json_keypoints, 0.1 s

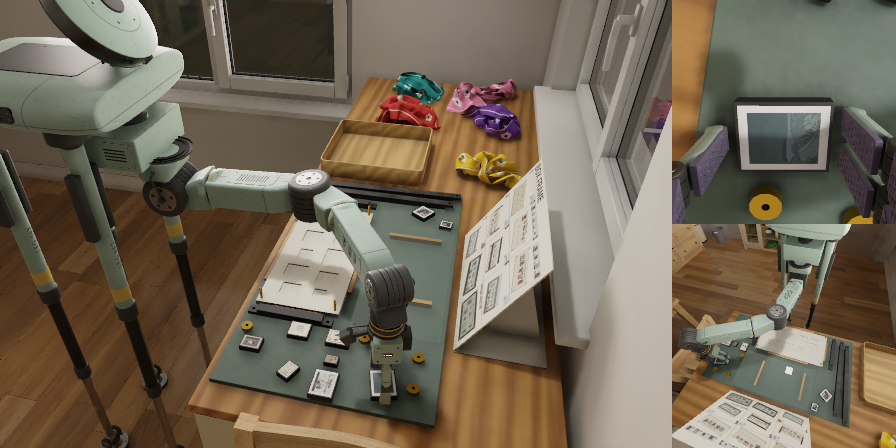R 809 -297 37, -1 0 -100, -27 96 0, 77. Base. Camera 909 -988 922, -22 78 -59, 97 26 -2
{"arm": {"points": [809.5, -297.0, 157.2, 821.7, -343.3, 37.0, 796.0, -250.1, 37.4]}, "base": [0.0, 0.0, 0.000]}

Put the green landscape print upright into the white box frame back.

{"arm": {"points": [809.4, -296.9, 154.2, 821.8, -343.5, 34.0, 795.9, -249.9, 34.3]}}
